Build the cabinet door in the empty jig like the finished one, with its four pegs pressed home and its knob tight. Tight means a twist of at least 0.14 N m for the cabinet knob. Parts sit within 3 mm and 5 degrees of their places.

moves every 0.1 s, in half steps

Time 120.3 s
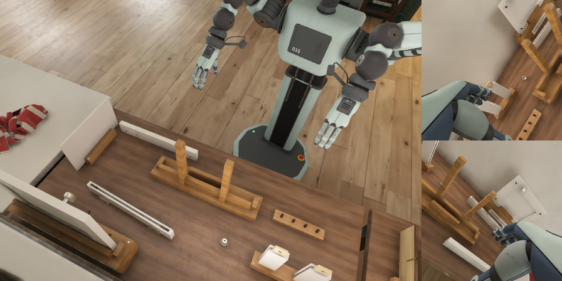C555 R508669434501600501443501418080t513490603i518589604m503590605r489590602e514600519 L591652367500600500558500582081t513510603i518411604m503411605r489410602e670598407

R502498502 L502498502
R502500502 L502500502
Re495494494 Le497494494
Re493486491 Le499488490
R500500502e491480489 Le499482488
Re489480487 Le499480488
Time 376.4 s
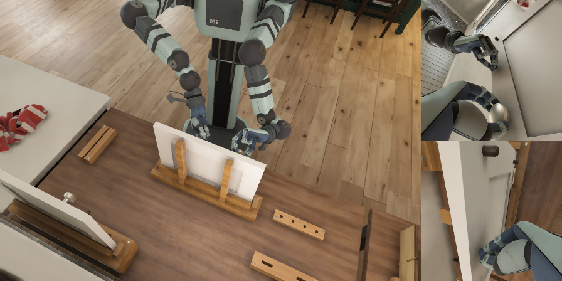C555 R506682378536502407500600502000t511534604i520539604m505541605r491535551e445628466 L534683367458501409584539462024t514479604i520442605m504443605r492464547e544643441

L500500502475498442500
L500500502481500460500
L500502502490500479500
Lt496482494m501507497
Rt501503499
hold
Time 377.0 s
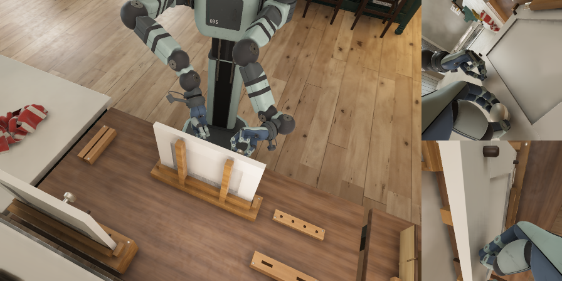C555 R506682377536502407500600502000t511534604i519538604m505541605r491535551e445628466 L534683367459500409590512459023t516479604i520442605m504445605r492464547e539645444

Lt496486496i499508498m501505498
Lt498495499i500503499m500502499
Rt500503499 L502504504502500504500t500501500i500499500m500499500
L502504504505500508500
Ri501503501 L502502502508498513500i500499500
L502500502515498528500t501500500i500499500m500500499
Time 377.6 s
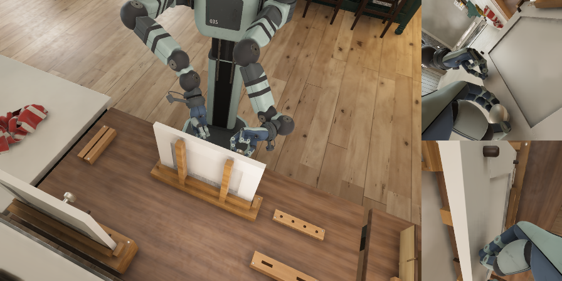C555 R506682377536502407500600502000t511533604i519538604m505541605r491535551e445628466 L534683367459500409589520460027t515481604i520441605m504442605r492464547e540645444

L502500502521500544500t501502500i500497500m500498500
L502500502522500552500t500505500i500495500m500494500r500501502
L502498502522500552500t498504500i500496500m501493500r500501504
L500498502522500550500m501496500r500502505
L498498502522500550500t498501500r500501505
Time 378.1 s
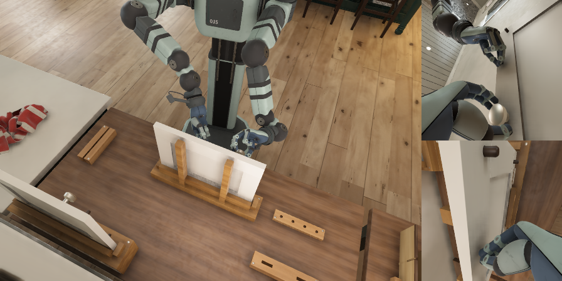C555 R506682377536502407500600502000t511534604i519538604m505541605r491535551e445628466 L535684367459500409572561468037t514485604i520436605m505435605r492466551e546643440

L500498502519500542500t498500500r500500504
L500498502513500529500
L500500502508500515500r500500502
hold
hold
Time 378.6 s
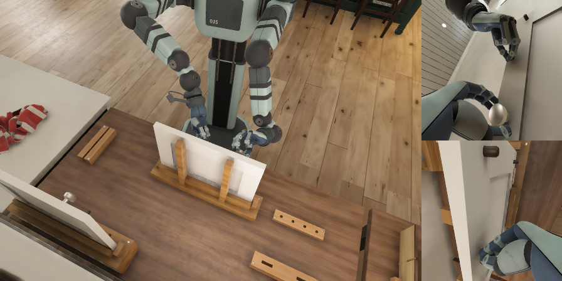C555 R506682377536502407500600502000t511534604i519539604m505541605r491535551e445628466 L535684367459501409556580476037t513485604i520436605m505435605r492466555e549642439

hold
Lt500497500i500503500m500503500
Lt500495500i500504500m500504500
Li500504500m500504500
Lt500496500i500504500m500504500
L498498502500500498500t500496500i500504500m500504500
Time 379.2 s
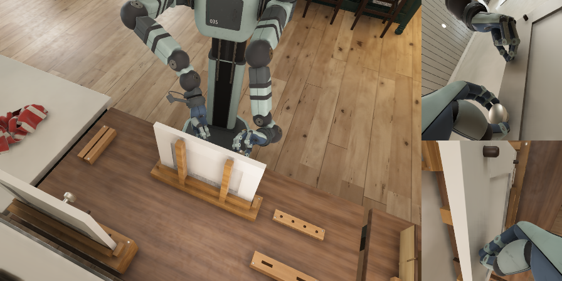C555 R506682377536502407500600502000t511534604i519539604m505541605r491535551e445628466 L534684367459501409556579475028t513481604i520440605m505440605r492466556e549642439

Ri501502500 Li500502500m500499500
L500498502498500496500t500497499i499501500m500502499
L500500502498500496500t501488497i499505499m500506498r500500498
L500500502495500492500t502479494i498510498m500511497
L500498502494500487500t502478493i498512497m500511496r500500497
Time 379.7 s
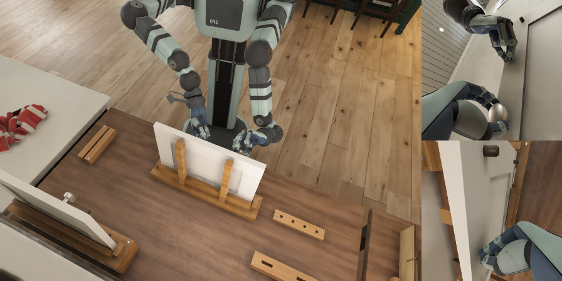C555 R506683377536502407500600502000t511534604i519538604m505541605r491535551e445628466 L535684367459501409559577474025t513478604i520441605m505441605r492466554e549642439

L498498504489500475500t501478493i498513497m500512496
L498498504484500464500m500512496r500500498
L498498504481500460500r500500498
L498500502483500460500t498478492r500500498
L500500502486500467500
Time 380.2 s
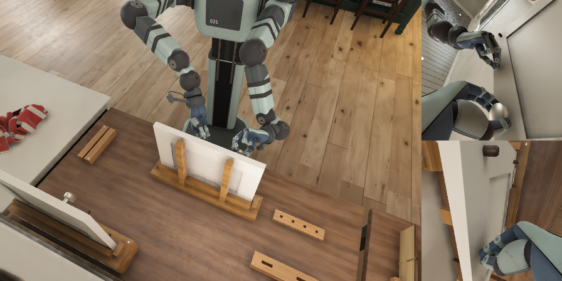C555 R506682377536502407500600502000t511534604i519538604m505541605r491535551e445628466 L535683367459501409578552465023t518478604i519441606m505443605r492466551e545643441

L500502502489500477500t494478492i500513496m500509497r500500498
L500502502494500487500
L500502504497500494500t492479493r500500498
hold
Lt491479492r500499499
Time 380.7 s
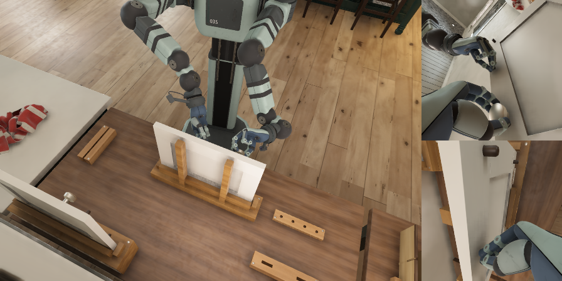C555 R506683377536502407500600502000t511534604i519538604m505541605r491535551e445628466 L535684367459501409583542463022t518477604i520442605m504443605r492466548e543643442

Lt495485495i499509497m501507497
Lt498495498i500503499m501503499
Lt501500500i500499500m500501500r500501501
Lt500501500m500499500
Li500499500
Lt500501500i500499500m500499500
Lt500503500i500497500m500498500
L498498502t498508500i500494500m500494500r500500502
Lt496508500i499494500m501491499r500500504
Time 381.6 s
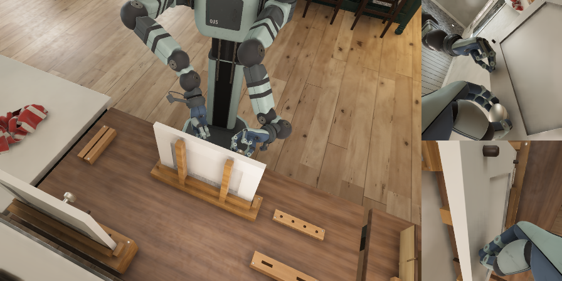C555 R506683377536502407500600502000t511534604i519538604m505541605r491535551e445628466 L535684367459501409583541463032t518482604i521437605m503438605r492466549e543644442

Lt496506500i499497500m502494500r500500504
Lt497503500m502498500r500500504
Lt498501500
L500498502m500501500r500500502
hold
Lt499500500
hold
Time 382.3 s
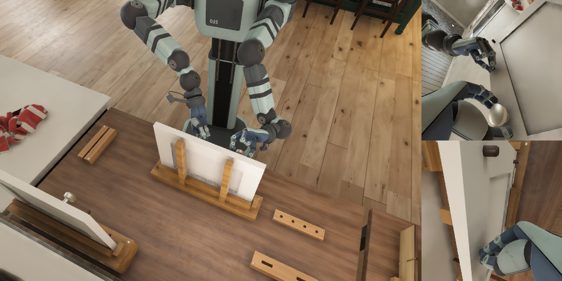C555 R506682377536502407500600502000t511534604i519538604m505541605r491535551e445628466 L535684367459501409583541463042t513488604i520434605m505433605r492467555e543644442

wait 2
L500498502500500502500t500493500i500503500m500503500
L500498502503500508500t500499500i500501500m500501500
L498498502506500513500t500496500i500502500m500502500
L498500502513500529500t500501500
L498500502519500544500
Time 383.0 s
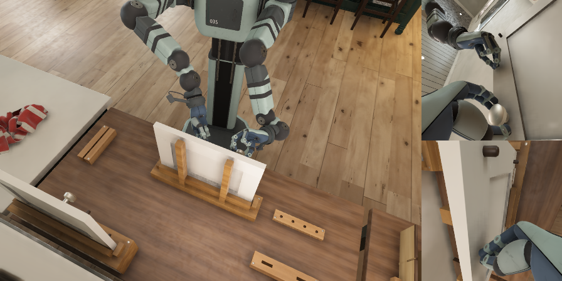C555 R506682377536502407500600502000t511534604i519538604m505541605r491535551e445628466 L534684367459501409575557467036t513485604i520436605m505435605r492467555e545643441

L498498502527500557500
L498498502529500563500
L498498502524500556500
L498498504517500540500
L498498504508500521500
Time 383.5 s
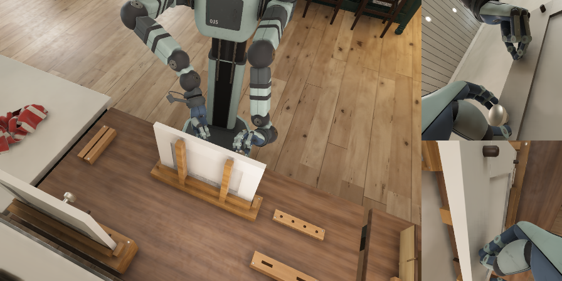C555 R506682377536502407500600502000t511534604i519538604m505541605r491535551e445628466 L534684367459500409541590482037t513485604i520436605m505436605r492467555e551641438

L500498502
Rt500504499
L500498502500500500500
Ri500502500 Lt500499500i500502500m500502500
Lt500495500i500505500m500505500
hold
L500498502500500498500t500496500i500505500m500505500
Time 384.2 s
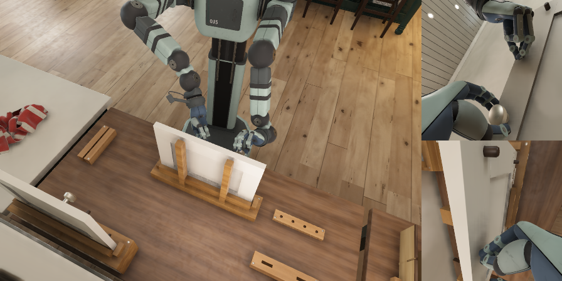C555 R506682377536502407500600502000t510534604i519538604m505541605r491535551e445628466 L534684367459500409539590483030t513482604i520440605m505439605r492467555e551641438

Lt500496500i500505500m500505500
Rt501503499 Lt500496500i500505500m501500500
Lt501491498i500504499m500504498
L500500502500500498500t502480494i499509497m500509496r500500498
L500500502497500494500t502479493i499510497m499510496
L498498502495500491500t501482494r500500497
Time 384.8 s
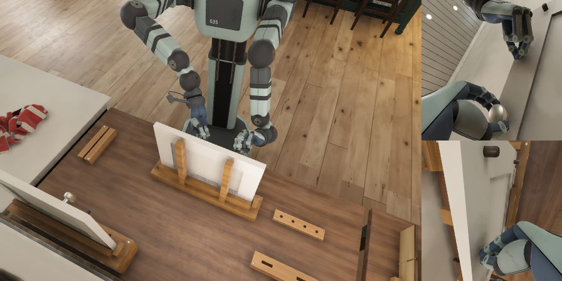C555 R506683377536502407500600502000t511533604i519538604m505541605r491535551e445628466 L534684367459501409542589482024t514479604i520443605m505442605r492467554e551641438

Rt500503499i501503501 L498498502494500487500t501481494i498511497m500511497
L498498504489500475500t500479494i498512497r500500498
L498498504484500464500t500476492i498513496m500512496r500500498
L498500502481500460500t500473490i499514495m500513495r500500498
L498500502484500462500t499472489i499515495r500500498
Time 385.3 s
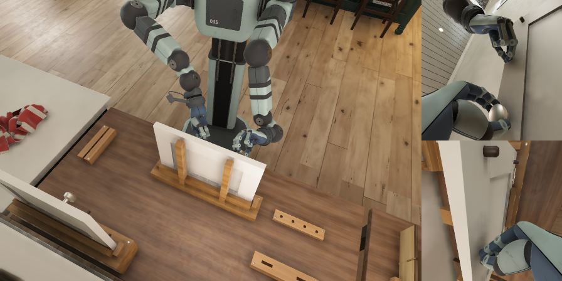C555 R506682377536502407500600502000t510534604i519538604m505541605r491535551e445628466 L534684367459501409562574473023t517479604i520443605m504444605r492466550e548642439

L498500504486500467500t497472489r500500498
L498500504489500475500t495473489i498515495r500499498
hold
Lt492473489
hold
Lt491473489r499499499
Lt496480494i499512497m501509497
Lt497493498i500504499m500503499r501500500
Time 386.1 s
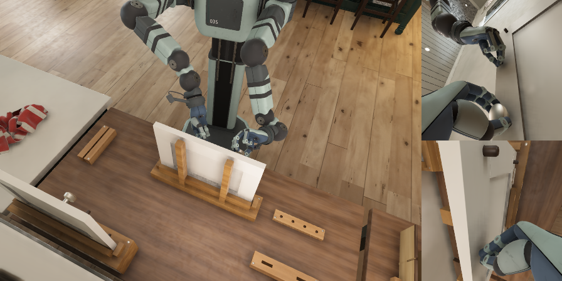C555 R506682377536502407500600502000t510534604i519538604m505541605r491535551e445628466 L534683367459501409573560468022t520478604i520443605m504444605r491465547e546642440

Lt500501500i500499500m500499500r501501501
hold
Li499499500
Lt500501500i500499500m500500499
Lt500502500i500497500m500498500
Lt498507500i500494500m500493500r500500502
Lt495508500i500493500m501490500r499500504
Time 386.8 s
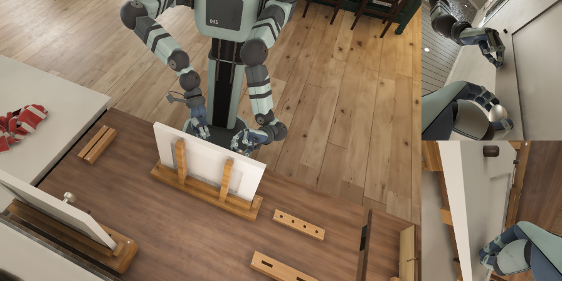C555 R506682377536502407500600502000t511534604i519538604m505541605r491535551e445628466 L534684367459501409573560468028t520481604i520440605m504441605r492466548e545642440

Lt494506500m501494500r499501505
Lr500500505
Lt497501500m501500500r500500503
Ri501502500 Lr500500502
hold
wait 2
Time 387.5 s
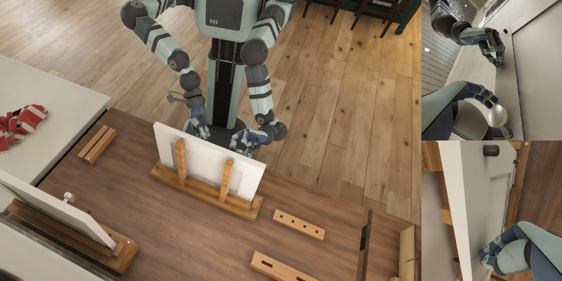C555 R506682377536502407500600502000t511534604i519538604m505541605r491535551e445628466 L534684367459501409573560468042t513488604i520434605m505433605r492466555e545642440

hold
L500498502
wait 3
Lt500497500i500502500m500503500
L500498502500500502500t500492500i499504500
L500498502503500506500t500499500i500501500m500501500
L498498504506500513500t500495500i500503500m500502500
L498498504511500529500t499502500i501500500m500500501
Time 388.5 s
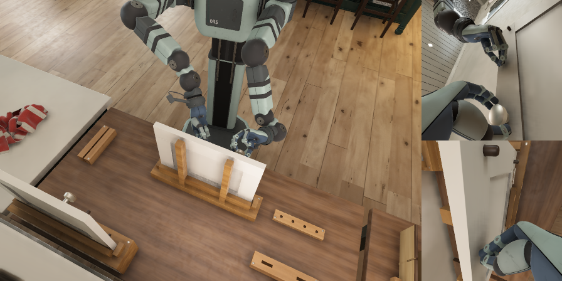C555 R506683377536502407500600502000t510534604i519538604m505541605r491535551e445628466 L534684367459501409569566470035t513483604i520437605m505436605r492466555e546642440

L500498502519500546500i500499500
L500498502529500563500i500499500
L502500502534500573500t500501500
L500500502529500565500m500500499
L500498502520500550500
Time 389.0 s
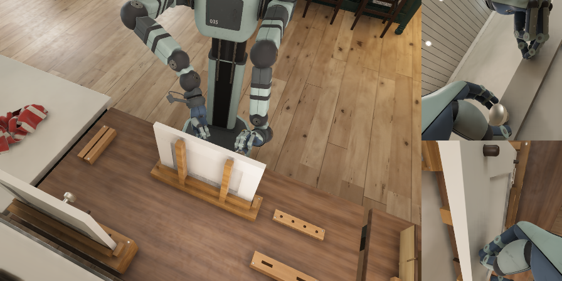C555 R506683377536502407500600502000t510534604i519538604m505541605r491535551e445628466 L534684367459501409526596490037t512485604i520436605m505436606r492466555e553641437

L498498502511500527500
hold
hold
L500498504
hold
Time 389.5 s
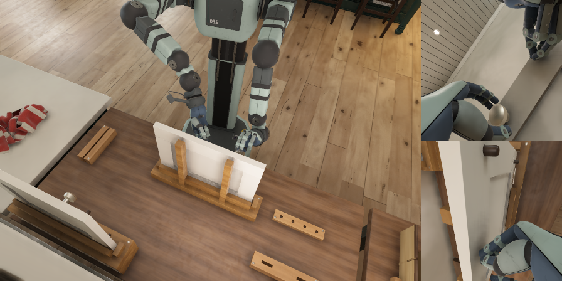C555 R506683377536502407500600502000t510534604i519538604m505541605r491535551e445628466 L534684367459501409514599495037t512485604i520436605m505436605r492466555e555640437

L500498502
Lt500498500i500502500m500501500
Lt500495500i500505500m500504500
Rt500504499 Li500505500
Lt500496500i500505500m500504500
Lt500496500i500505500m500504500
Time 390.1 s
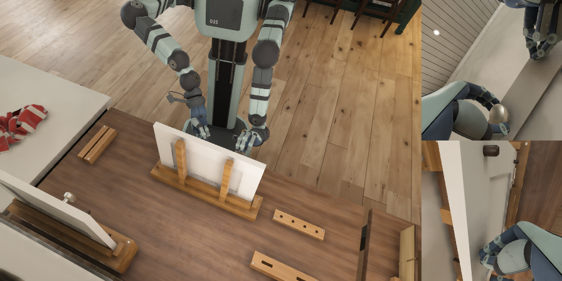C555 R506682377536502407500600502000t510534604i519538604m505541605r491535551e445628466 L534684367459501409514599494028t513481605i520441606m505440605r492466555e555640437

Lt500501500i500501500m500504500
L500500502500500498500m500502500
L500500502498500496500t501485496i499508498m500506498r500500499
L498500502497500494500t503471490i498516495m499512495r500500498
Rt500503499 L498498502497500492500t503472490i498516495m499513495r500500497
L498498502494500487500i498516495m500513495
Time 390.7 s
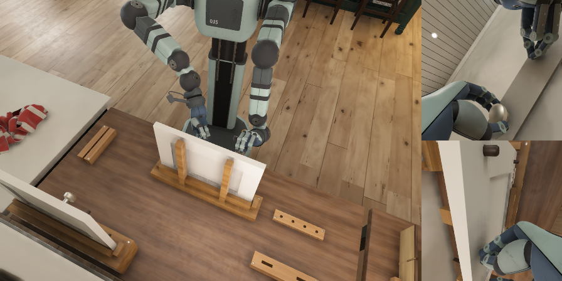C555 R506683377536502407500600502000t510534604i519538604m505541605r491535551e445628466 L534684367459501409518598493023t512478604i521442605m505442605r492466553e554640437

L498498504489500475500r500500498
L498498504484500462500t502472489i497517495m500513495r500500498
L498498504476500448500t501468486i497519494m500514494r500500498
L496500502473500439500t500465483i497521492m500515493r500500498
L496500502476500444500t498464483i497523492m500516493r500500498
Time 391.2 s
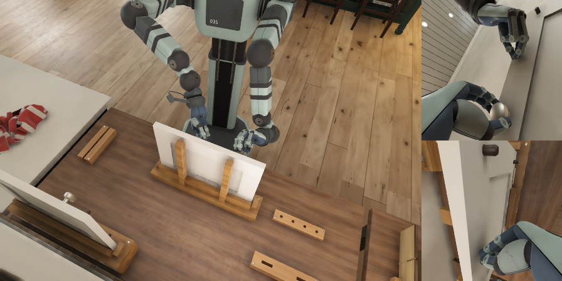C555 R506683377536502407500600502000t510534604i519538604m505541605r491535551e445628466 L535683367459501409552582477022t520477604i520442606m505445604r492466550e550641439

L496500504481500458500t495465483i497523491m500515493r500499498
L496502504489500477500t492465483r500499498
Lt490466483i499524491m500513494
Lt488466482r500499499
Ri500502500
Lt492471487i499518494m501510496
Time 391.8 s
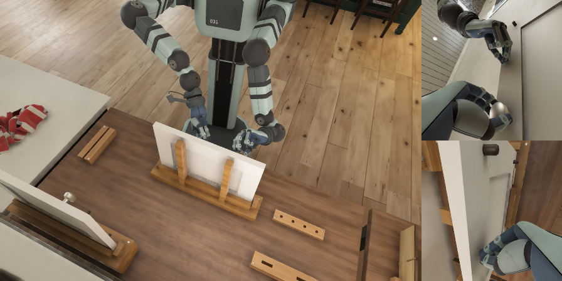C555 R506683377536502407500600502000t510534604i519538604m505541605r491535551e445628466 L535683367459500409566569471019t523476603i518441606m502446604r492465547e547642440

Lt495491498i500507499m501503499
Lt500501500i501500500m501500500r500501500
Lt500501500i501500500m501500500
Lt500501500i500499500m501500500
Lm500500499
Lt500502500i499497500m500498499
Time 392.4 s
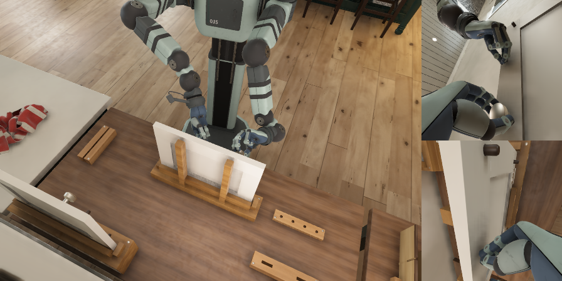C555 R506682377536502407500600502000t510534604i519538604m505541605r491535551e445628466 L534683367459500409566569471025t524479604i518439606m503443605r492466547e547642440

Lt496508500i500494499m501493499r500500503
Lt492510500i501493499m501489500r500501505
Lt491508501m502489501
Lt493504500i501499500m502496501r500500505
Rt500503499 Lt496501500i501501500
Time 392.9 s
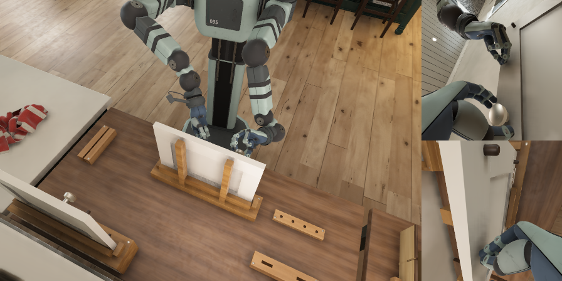C555 R506682377536502407500600502000t510534604i519538604m505541605r491535551e445628466 L534684367459501409566569471043t515488604i519433605m505432605r492466554e547642440

Ri501503501
Lt498500500r500500501
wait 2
R504498514t500500499i502505501m500501500 L503498512500496500500t500504500i500496500m500496500e508496497
R511496529t500491501i503513503m501511501r500499502 L511498523500490500500
R519494548t500481501i503522502m501517501r500499504 L522498532500482500500
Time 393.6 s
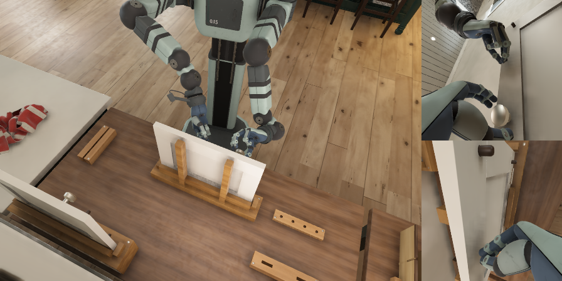C555 R507682380535502407500600502000t510532604i520541605m505544605r491535552e445627466 L535684369462501407567569473047t513491604i520431605m505431605r492466555e548640439

R527490561t500479501i502524501m500522501r500499504 L532498537500478500500
R530488569t501486500i500518499m500515500 L548496531500476498500e513472492
R527488565i499510498 L560498517500476500500e509484495
R519490548 L559500507500478500500e508494495
R513494529 L551500504500482500500e510496497
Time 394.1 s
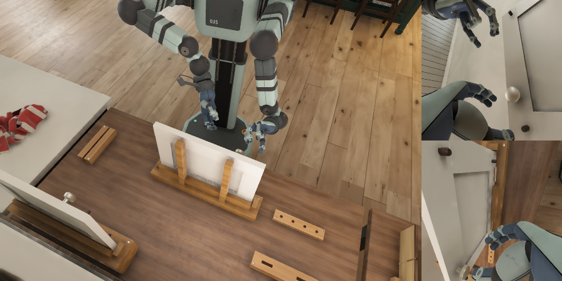C555 R513680395536501407500600501040t511512605i521566605m505565606r491534555e444624467 L548684374482501402572569488050t513492604i520430605m505429605r492466555e552632438

R506498515t501500500i499500500 L535498504500486500500e504496500
L521498504500492500500e498502500
Rt501501500 L508498503
Rt501501500 L502498504
hold
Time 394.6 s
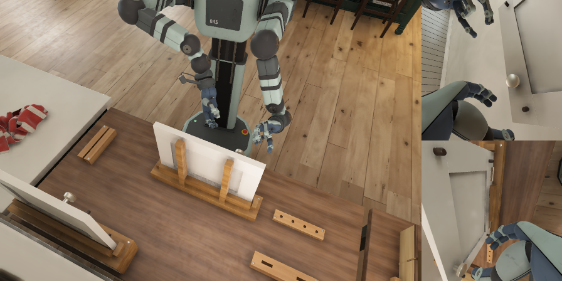C555 R514680397536501407500600502040t512513605i520566605m505565606r491534555e444624467 L554684374489501401572569493050t513492604i520430605m505429605r492466555e552632438

hold
hold
hold
hold
hold
